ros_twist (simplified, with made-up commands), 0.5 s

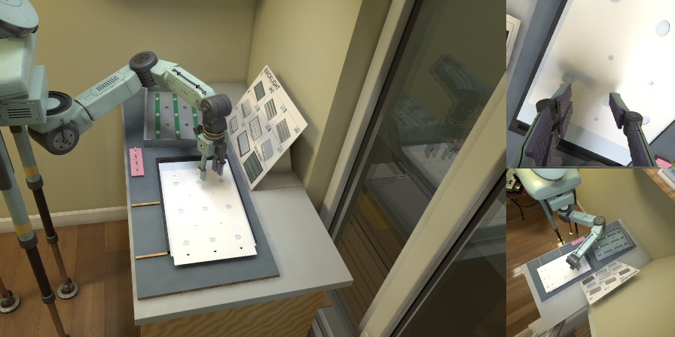R 684 -163 71, 0 1 -100, -89 -45 0, 50. Base. Camera 397 -1121 913, 32 71 -63, 94 -31 13

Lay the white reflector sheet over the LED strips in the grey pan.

twist: {linear: {x: -0.022, y: -0.221, z: -0.008}, angular: {x: 0.00, y: 0.00, z: 0.26}}
gripper: {position: 0.050}
cmd_vel: {linear: {x: 0.000, y: 0.000}, angular: {z: 0.000}}
